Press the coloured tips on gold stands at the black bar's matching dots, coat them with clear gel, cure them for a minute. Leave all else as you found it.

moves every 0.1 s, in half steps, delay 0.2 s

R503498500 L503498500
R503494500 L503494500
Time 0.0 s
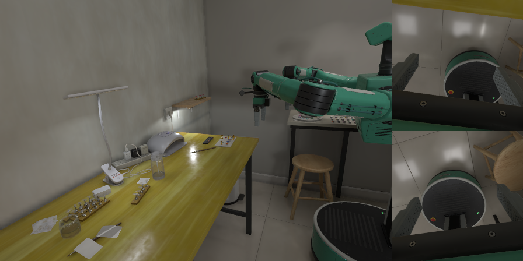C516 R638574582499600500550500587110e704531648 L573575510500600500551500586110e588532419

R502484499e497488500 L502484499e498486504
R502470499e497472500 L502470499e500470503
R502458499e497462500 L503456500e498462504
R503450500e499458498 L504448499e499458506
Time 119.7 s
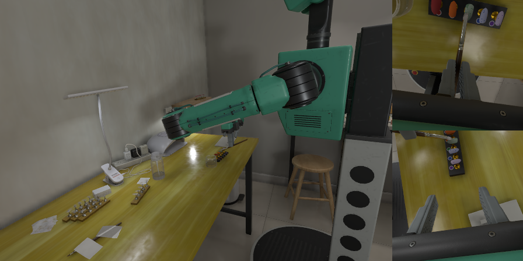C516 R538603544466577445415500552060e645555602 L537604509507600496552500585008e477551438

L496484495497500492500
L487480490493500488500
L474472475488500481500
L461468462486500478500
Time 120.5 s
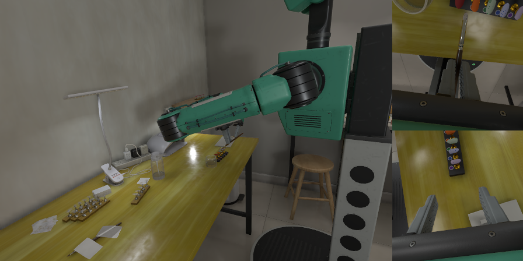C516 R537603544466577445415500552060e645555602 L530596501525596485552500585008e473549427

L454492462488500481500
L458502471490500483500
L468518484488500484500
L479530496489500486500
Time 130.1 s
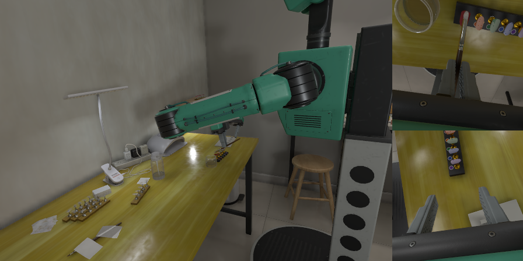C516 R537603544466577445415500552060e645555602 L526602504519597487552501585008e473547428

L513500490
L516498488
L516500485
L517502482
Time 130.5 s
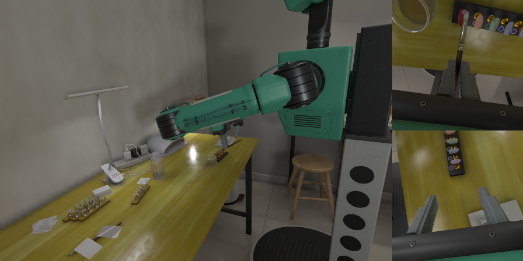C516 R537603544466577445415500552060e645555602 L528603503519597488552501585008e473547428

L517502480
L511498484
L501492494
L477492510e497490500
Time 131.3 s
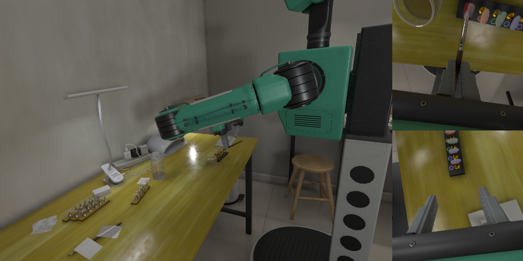C516 R537603544466577445415500552060e645555602 L526603502520597487552501585008e472547426

L513500488
L515500486
L516500485
L520502487
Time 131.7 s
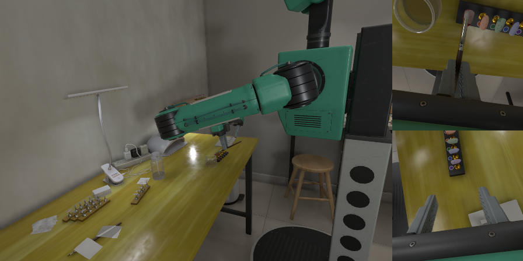C516 R538603544466577445415500552060e645555602 L528603501519597488552501585008e472547426

L524502489
L517498492
L508492497500500497500
L500484497498500494500
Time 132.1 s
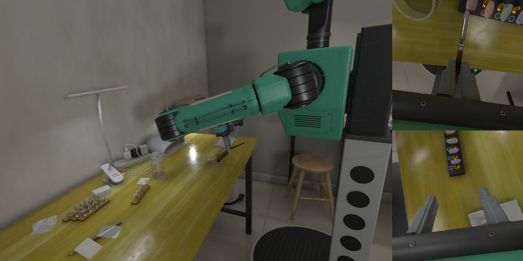C516 R538603544466577445415500552060e645555602 L532604498519597488552501585008e473548426

L492480493496500491500
L480474487494500492500
L470470483495500494500
L467472480
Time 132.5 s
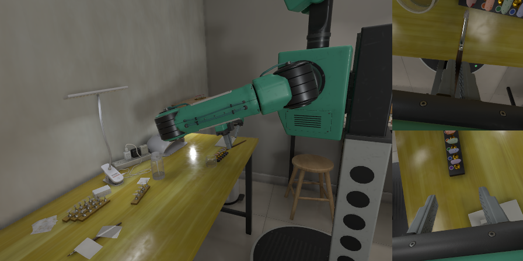C516 R538603544466577445415500552060e645555602 L531600498524596485552500585008e472547424

L473478480
L486488488
hold
hold
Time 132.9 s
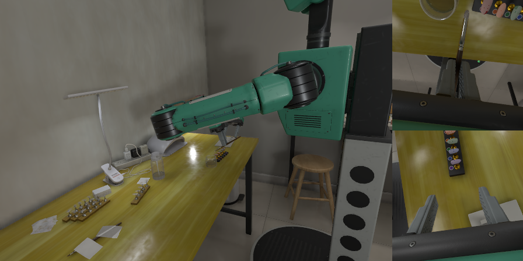C516 R537603544466577445415500552060e645555602 L525595494526595484552500585008e470544418

hold
L506502511
L513506528
L520510543
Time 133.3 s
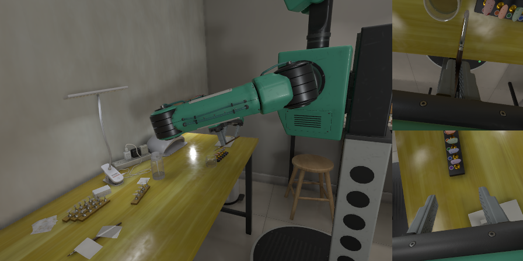C516 R537603544466577445415500552060e645555602 L524595494526595484552500585008e470544419

L523514550
L524516552
L523516548e516508551
L518516534e512506536
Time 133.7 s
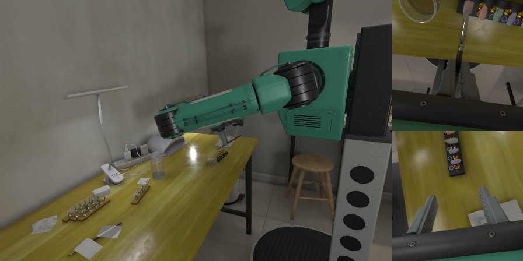C516 R537603544466577445415500552060e645555602 L529598504526595483552501585008e474547432

L511514522e510508523
L506512508e506506511
L503508500
L504504495
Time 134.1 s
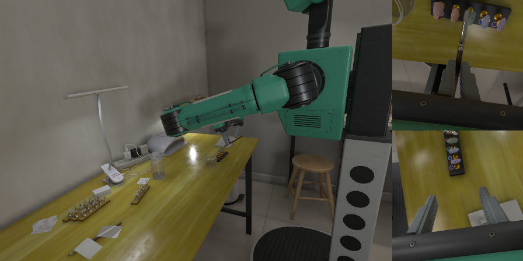C516 R538603544466577445415500552060e645555602 L532602511526595484552500585008e476548437

L505500494
L507498492
L510498493
L508496494
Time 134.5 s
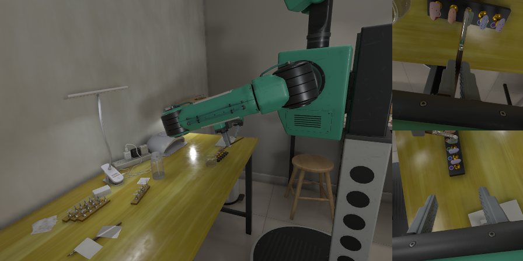C516 R538603544466577445415500552060e645555602 L533603511526595484552500585008e476548437

L505492494
L502488493499500496500
L498488491
L494492485498500497500
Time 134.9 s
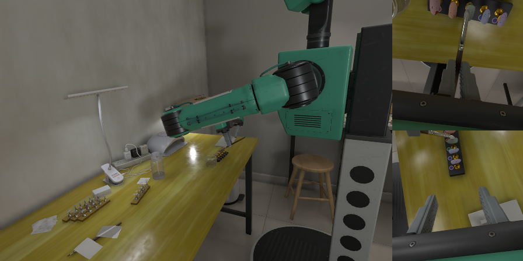C516 R538603544466577445415500552060e645555602 L534602510526595484552500585008e476548437

L492496479
L494504482499500498500
L497508490
L501510494
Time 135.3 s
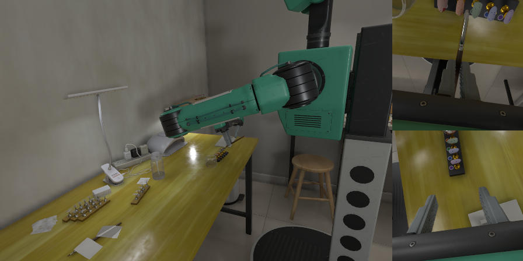C516 R538603544466577445415500552060e645555602 L533601508528594483552500585008e475548434

L502508496
L506504495
L510502493
L511502492
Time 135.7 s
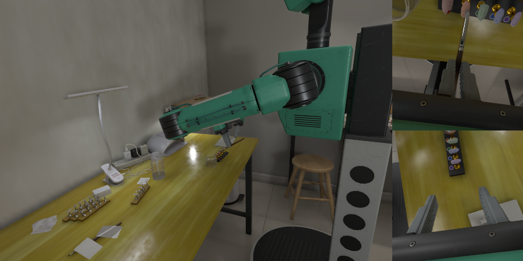C516 R538603544466577445415500552060e645555602 L533603506529594482552500585008e475549433

L510500493
L508496494
L505492494
L498488494499500498500
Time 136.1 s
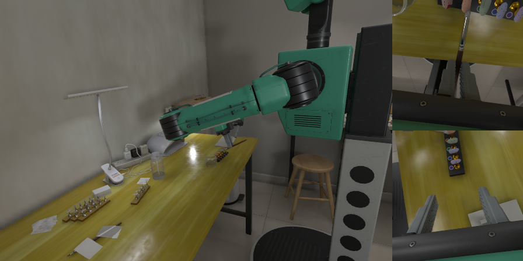C516 R538603544466577445415500552060e645555602 L535603505529594482552500585008e475550433

L491486492498500497500
L481490484498500497500
L476496481498500497500
L480502483
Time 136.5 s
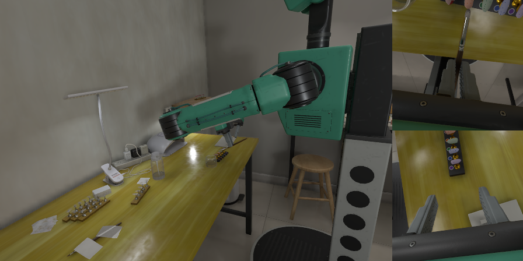C516 R538603544466577445415500552060e645555602 L534601504530594481552500585008e475549432

L487508490
L495510494
L502508496
L506504495
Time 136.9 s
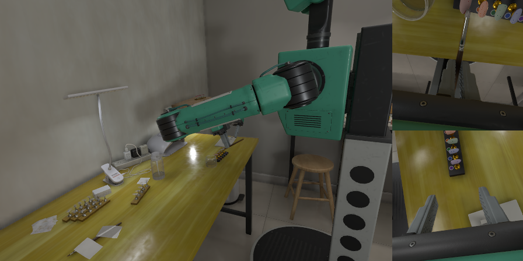C516 R537603544466577445415500552060e645555602 L530602501531593480552500585008e473549428

L508502491
L510502490
L509502488
L507496490
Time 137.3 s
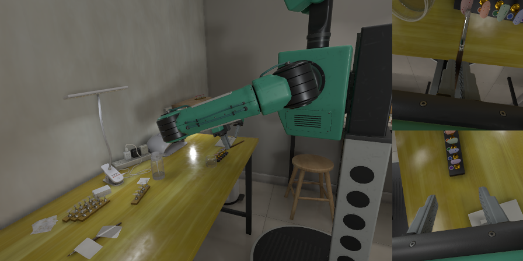C516 R538603544466577445415500552060e645555602 L531603501531593480552500585008e474550427

L505490494
L498484494500500497500
L491480492499500496500
L480476483498500497500
